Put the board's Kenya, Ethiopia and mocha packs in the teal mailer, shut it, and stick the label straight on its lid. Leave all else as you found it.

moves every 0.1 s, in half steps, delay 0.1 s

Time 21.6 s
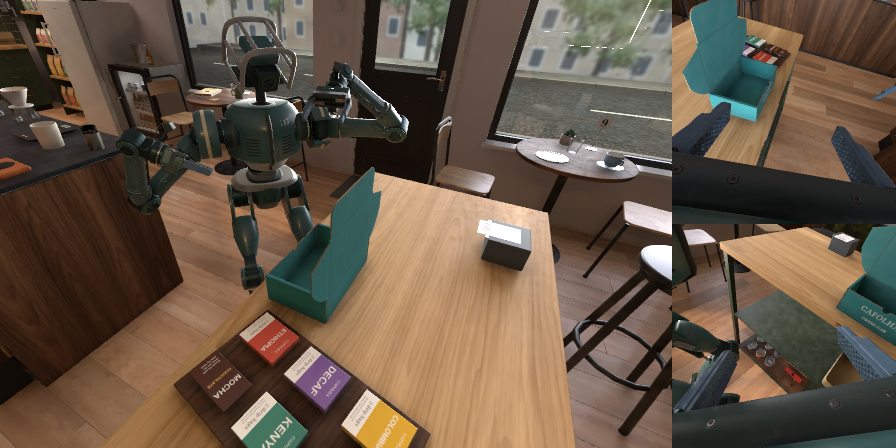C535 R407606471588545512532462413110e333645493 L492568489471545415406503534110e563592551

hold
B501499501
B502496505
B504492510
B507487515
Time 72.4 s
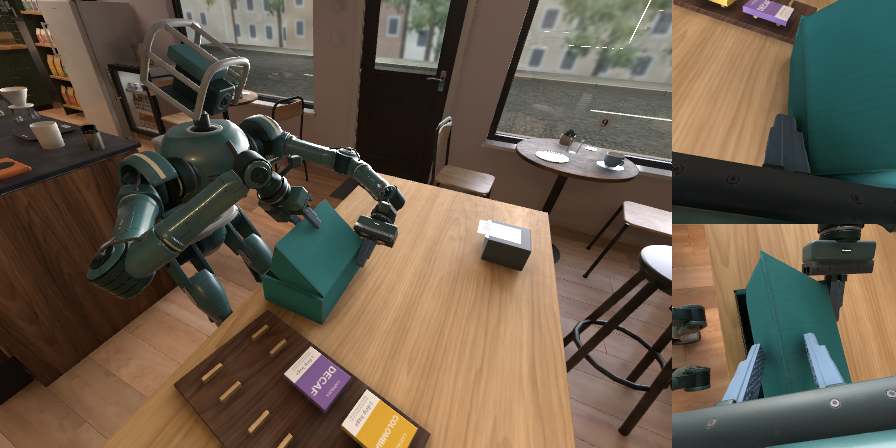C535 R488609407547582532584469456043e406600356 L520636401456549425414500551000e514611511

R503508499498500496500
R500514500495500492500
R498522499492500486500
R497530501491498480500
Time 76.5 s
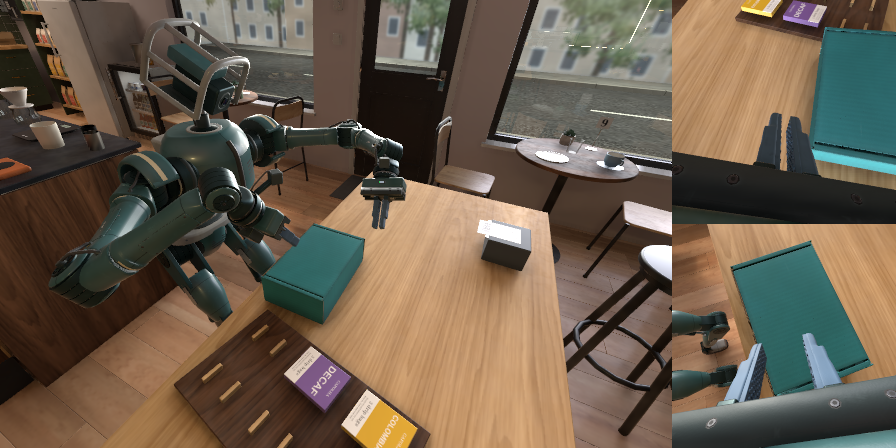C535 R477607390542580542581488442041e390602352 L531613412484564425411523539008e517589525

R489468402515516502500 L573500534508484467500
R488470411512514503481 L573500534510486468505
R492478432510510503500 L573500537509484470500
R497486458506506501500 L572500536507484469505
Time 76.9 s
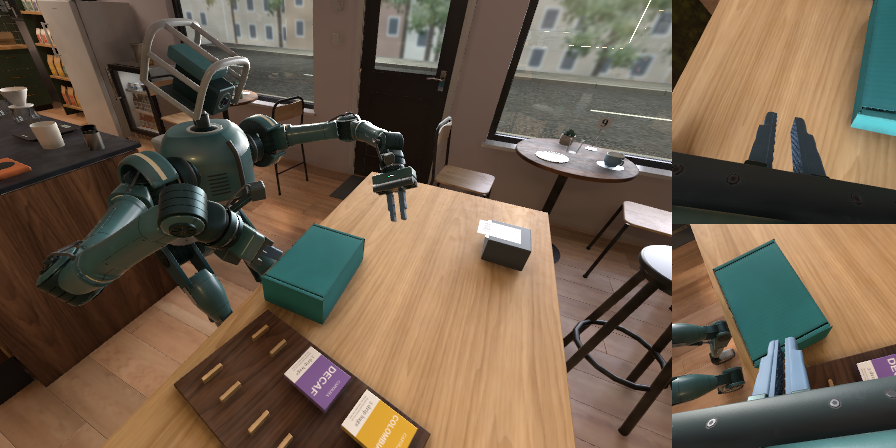C535 R473599366546575547573497432001e387600352 L548612421512570429416545530018e516585530

R500494481 L572498536508484467500
R499498495500502500500 L572498536508484467505
L572498536508484467500e494484513
Re497494498 L572496536508484467505
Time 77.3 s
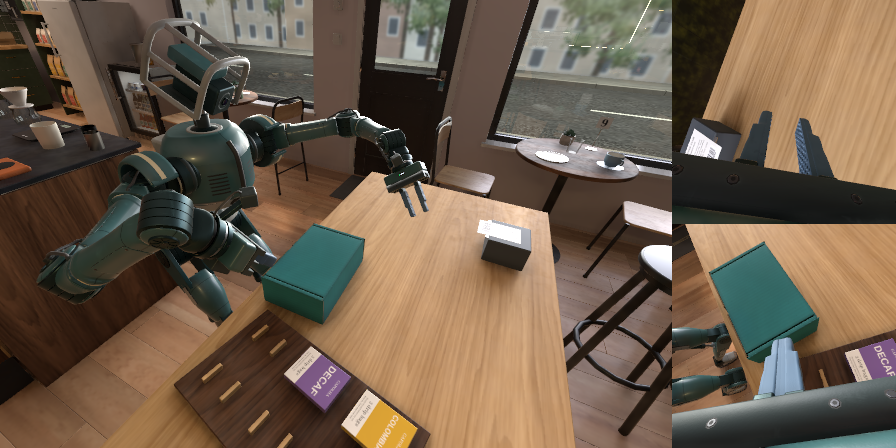C535 R473597361547574548571500430000e387599352 L563612429536568436425562524028e515583533

L572496539508484467500
L572496539508484467505
L571496538508484467500
L569496537508484467505
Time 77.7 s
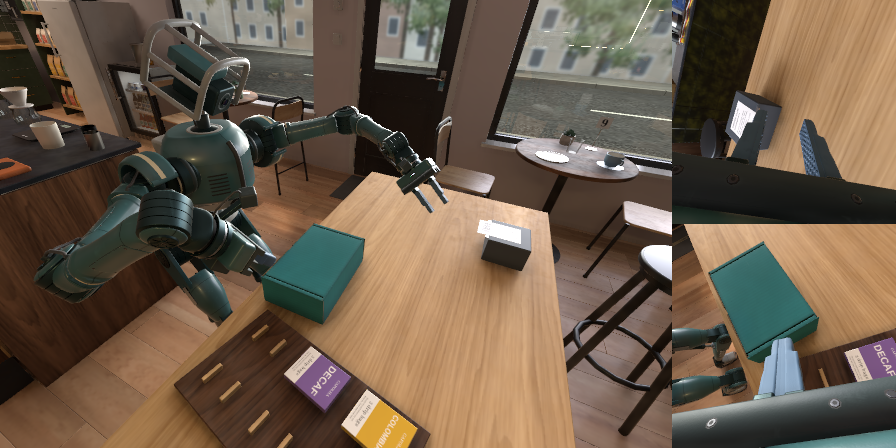C535 R473597361547574547571500429000e387598352 L579611437559560445440578520038e515581535

L565496535507486469500
L559496533508486472500
L544496524505490480500
L528496515503494488500
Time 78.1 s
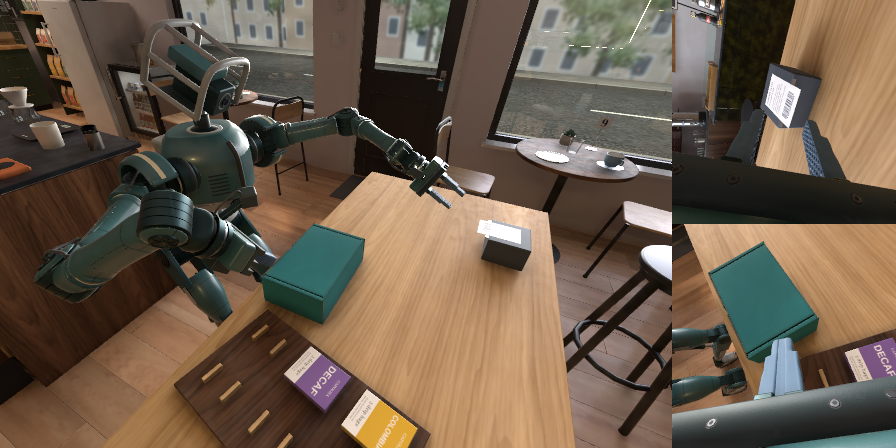C535 R473597361547574547571500429000e387598352 L594610444577547456457588519043e515582535

L514498508501496494500
hold
hold
hold
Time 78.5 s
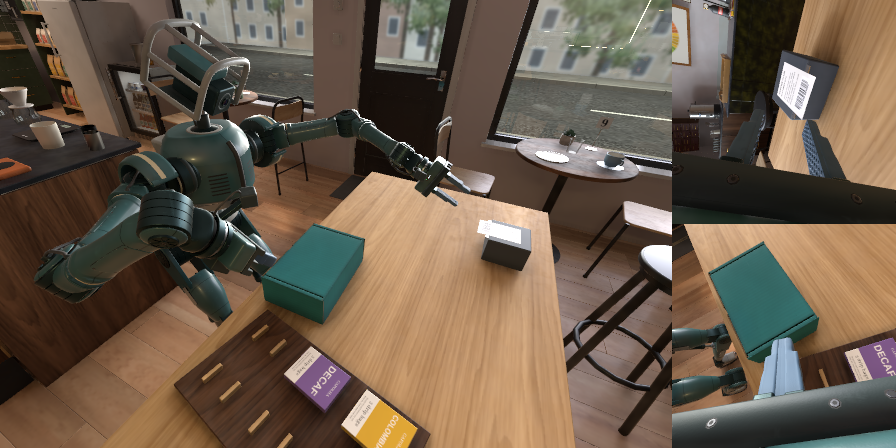C535 R473597361547574547571500429000e387599352 L597610447581543459462590519043e515583534

L505508496
L511518493
L523534488
L532546482
L537554481501502498500
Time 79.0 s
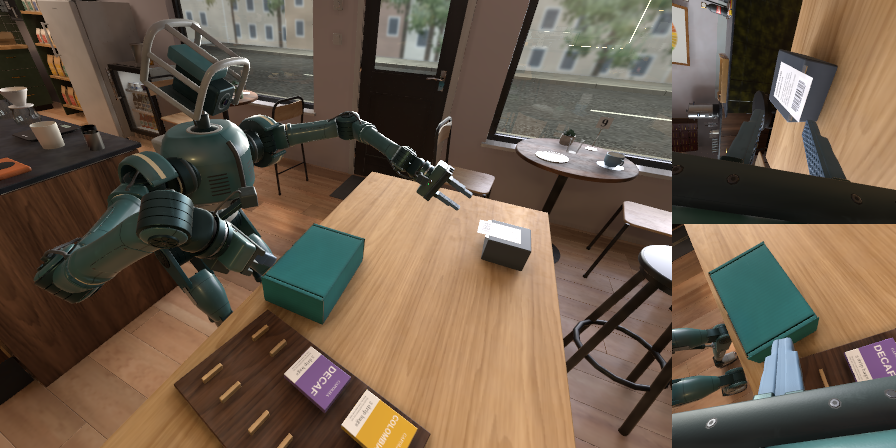C535 R473597361547574547571500429000e387599352 L600614445581543459462590519043e516585531

L538552479
L537542481
L535528481
L531514484
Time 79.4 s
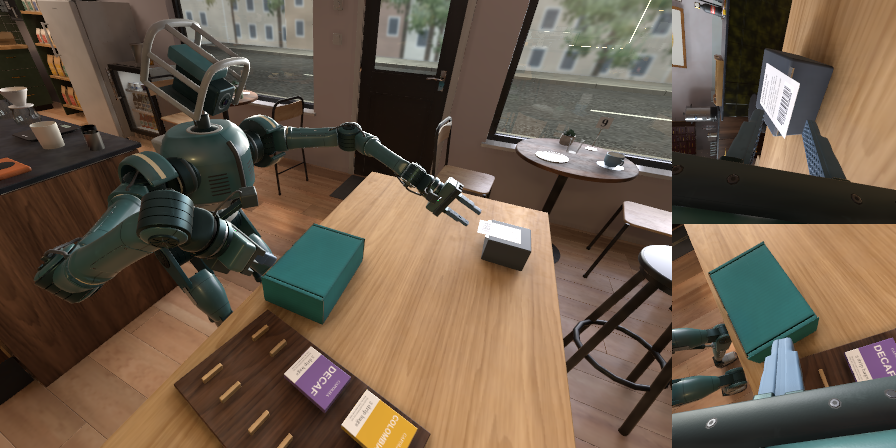C535 R473597361547574547571500429000e387598352 L608625441580543459462590520043e517592521

L527506486
L520500491
L510502495
L505500496
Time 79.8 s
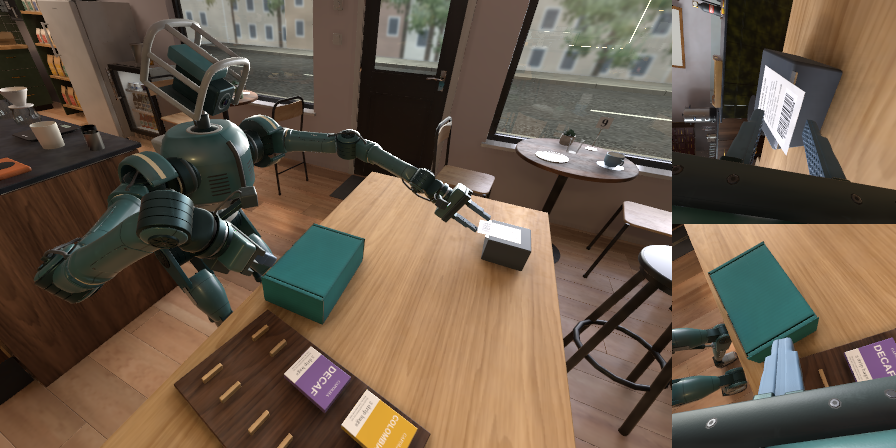C535 R473598361547574547571500429000e387598352 L614627438580542458463591520043e515595512

hold
hold
L500500500498500499460
L500500500500500500460
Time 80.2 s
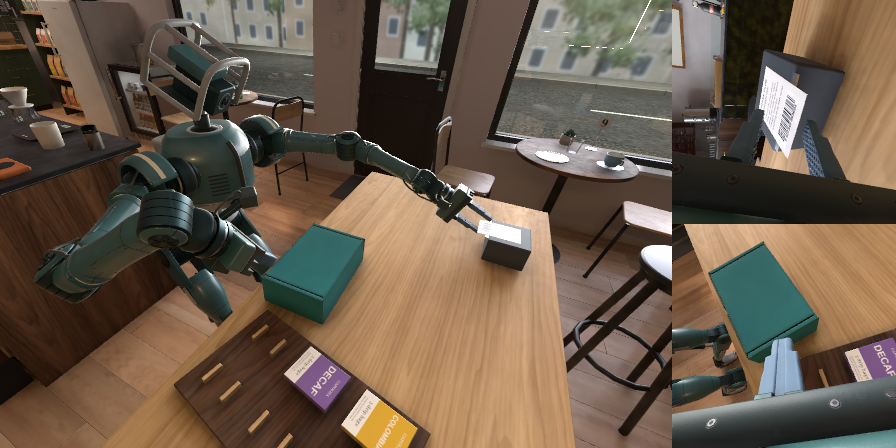C535 R473597361547574547571500429000e387598352 L615627437581542458463591520043e515596510

L500500500500500500460
L500500500500500500467
hold
hold
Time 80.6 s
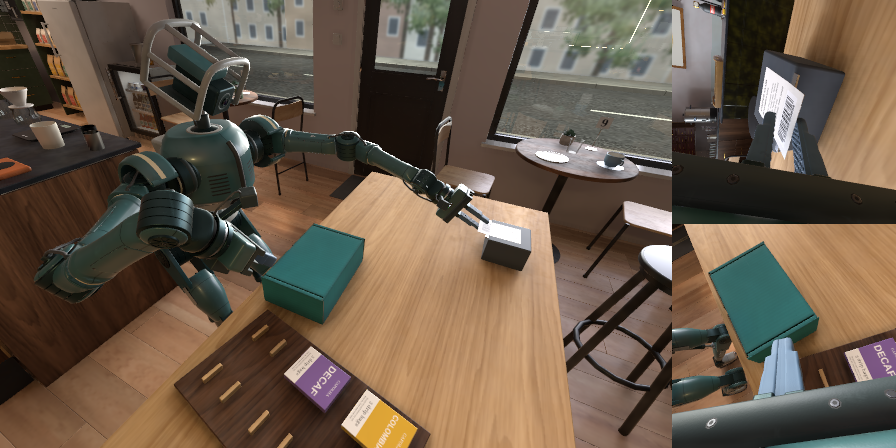C535 R473597361547574547571500429000e387599352 L615627437581542458463591520015e515596510

hold
hold
hold
hold
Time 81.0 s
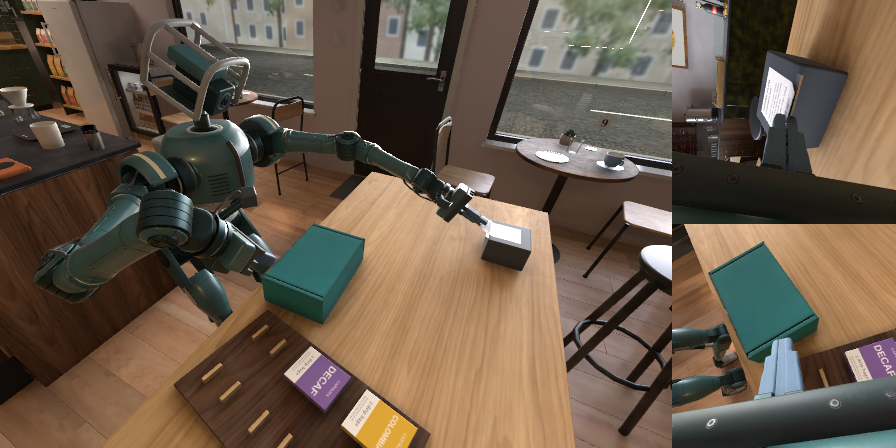C535 R473597361547574547571500429000e387598352 L615626437581541458464591519000e515596510

L499500502
L499492502
L500476500
L497458501
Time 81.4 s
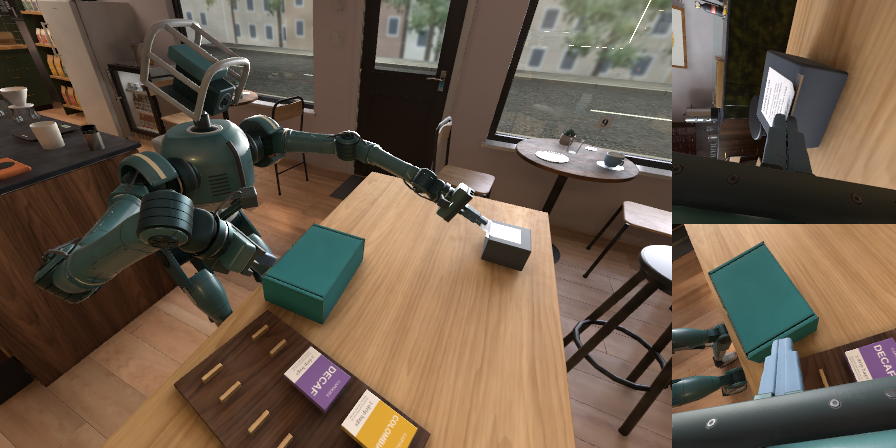C535 R473598361547574547571500429000e387599352 L615625437581542458463591519000e515595510

L486444508e500460528
L472438516e503450549
L455438517e502452562
L440444511e498454562
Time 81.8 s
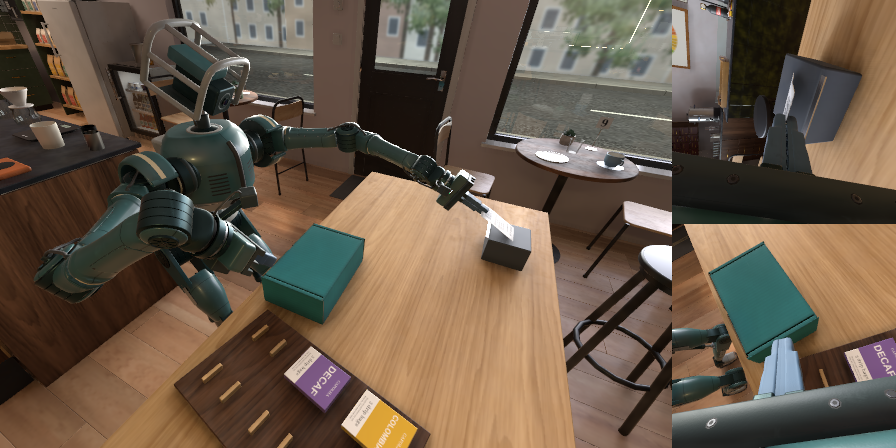C535 R473597361547574547571500429000e387598352 L612614439581542458463591520000e515588516

L425458497
L410476483
L402488473
L397492466499498502500
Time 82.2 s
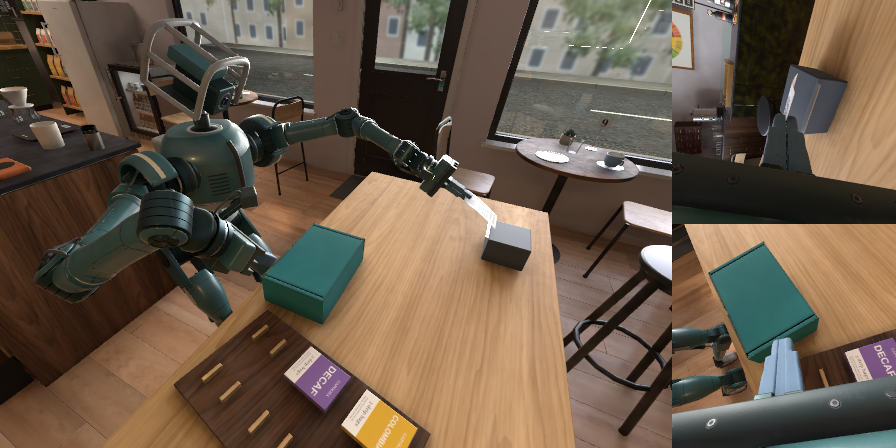C535 R473597361547574547571500429000e387598352 L596605439581542458463591520000e515579527

L395496465
L393496464
L393496464e492476481
L393496464
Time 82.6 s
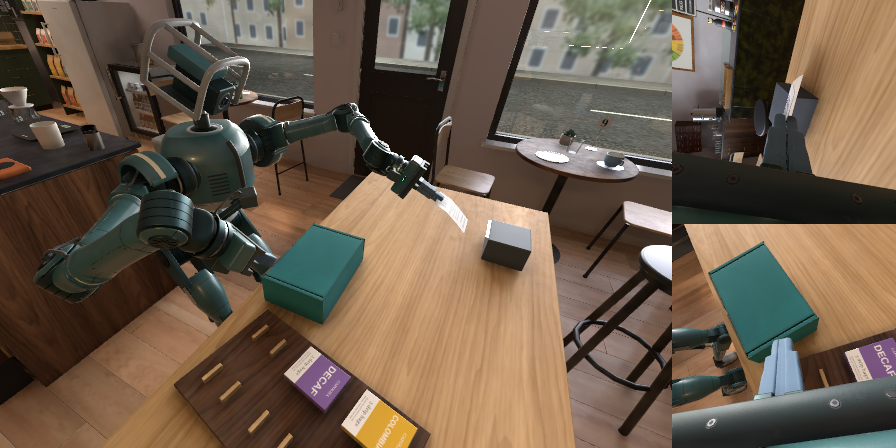C535 R473598361547574547571500429000e387598352 L573604432581542459462591519000e514576528

L393496464502498501500
L394498462
L394500462
L394502462
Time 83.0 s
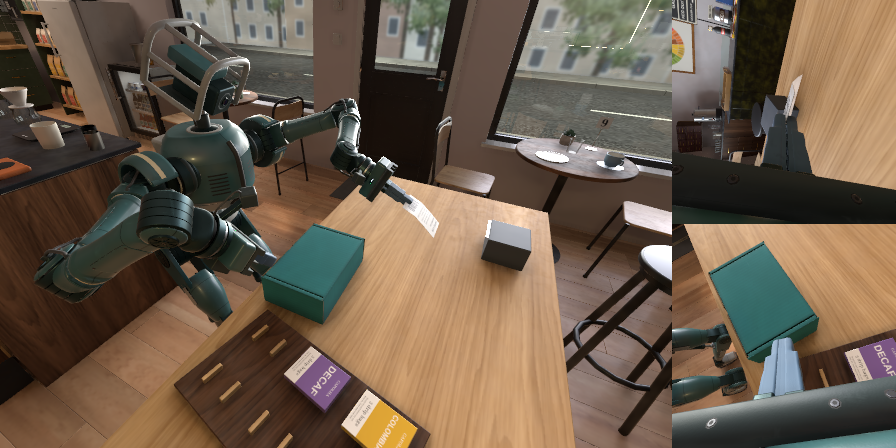C535 R473597361547574547571500429000e387598352 L550603424581543460462590519000e512571521

L395504460499498502500e480480437
L397506459
L397506459
L397506461
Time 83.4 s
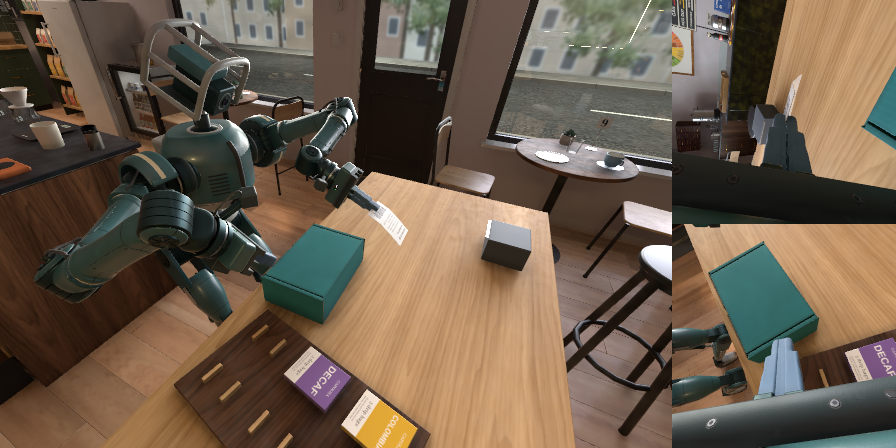C535 R473598361547574547571500429000e387598352 L527603416581543460461590519000e508567508

L395508460
L398508460500498500500
L402508462
L407506465
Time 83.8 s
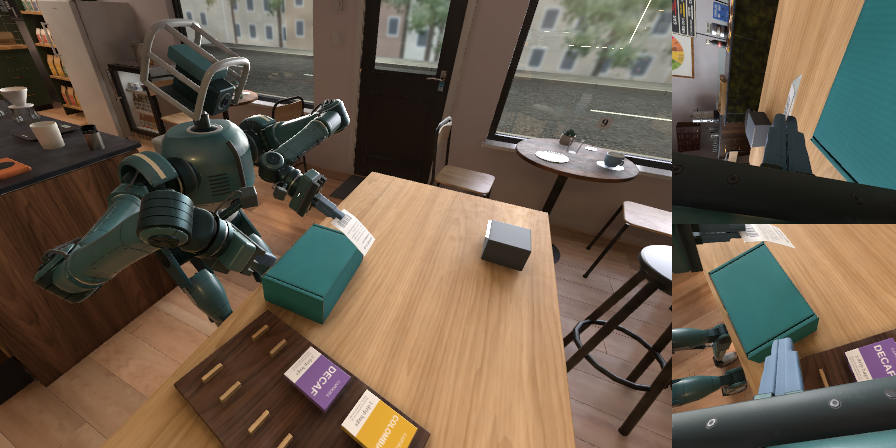C535 R473597361547574547571500429000e387598352 L505605408581543461461590518000e500566491

R505502499500496500500 L429504474
R508502498500492500500 L456502483
L481502493
hold
